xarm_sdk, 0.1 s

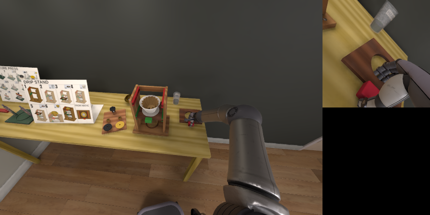R 592 -329 14, 0 11 -99, 96 -29 -3, 52, tips 13 5 105, 18 70 105, 3 69 105, -10 73 102. Base. Head -11 46. Camera 130 -18 699, 68 -14 -72, -20 -98 0
arm.set_servo_cartesian([591.5, -328.9, 14.4, -178.0, -5.9, 72.9])
arm.set_gripper_position(549)
arm.move_thumb(12.7, 5.1, 104.6)
arm.move_index(17.7, 70.5, 105.4)
arm.move_middle(3.4, 69.0, 105.2)
arm.move_ring(-10.3, 73.4, 102.0)
base.move(0.0, 0.0, 0.0)
head.move(-11.4, 45.8)

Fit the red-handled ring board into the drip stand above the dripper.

arm.set_servo_cartesian([591.4, -328.9, 14.2, -178.0, -5.9, 72.9])
arm.set_gripper_position(370)
arm.move_thumb(15.7, 45.1, 94.6)
arm.move_index(16.7, 48.5, 101.4)
arm.move_middle(3.4, 57.0, 102.2)
arm.move_ring(-10.3, 67.4, 102.0)
base.move(0.1, 0.1, 0.0)
